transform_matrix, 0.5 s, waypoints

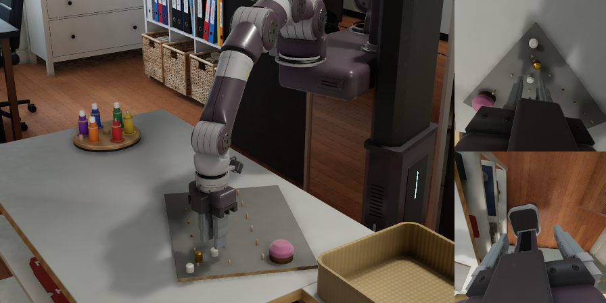R 327 -123 217, 0 0 -100, 0 -100 0, 94. L -64 697 50, 0 0 -100, 99 -11 0, 30. Base. Camera -882 1661 789, 58 -71 -39, -78 -62 -1
right matrix: 1.000 0.001 -0.001 0.327 0.001 -1.000 -0.002 -0.123 -0.001 0.002 -1.000 0.217; gripper: 0.094
left matrix: 0.106 0.994 -0.002 -0.064 0.994 -0.106 0.000 0.697 0.000 -0.002 -1.000 0.050; gripper: 0.030
base: 0.000 0.000 0.000

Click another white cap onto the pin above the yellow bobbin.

right matrix: 1.000 0.000 -0.002 0.327 0.000 -1.000 -0.002 -0.123 -0.002 0.002 -1.000 0.217
left matrix: 0.106 0.994 0.001 -0.064 0.994 -0.106 0.004 0.695 0.004 0.000 -1.000 0.025
